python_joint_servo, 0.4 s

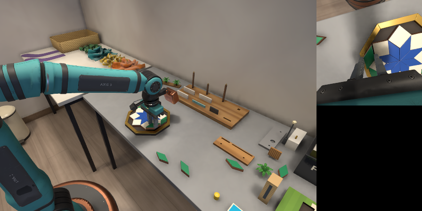R joints -13 -5 117 0 68 -8, 564 121 53, 0 0 -100, -36 93 0, 28. Base. Camera 387 -508 637, 25 77 -59, 94 -35 -5
arm.servo_j([-0.235, -0.096, 2.041, 0.003, 1.194, -0.133])
arm.gripper.move(0.028)
base.move(0.000, 0.000, 0.000)

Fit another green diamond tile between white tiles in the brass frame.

arm.servo_j([-0.240, -0.090, 2.054, 0.004, 1.171, -0.125])
arm.gripper.move(0.024)
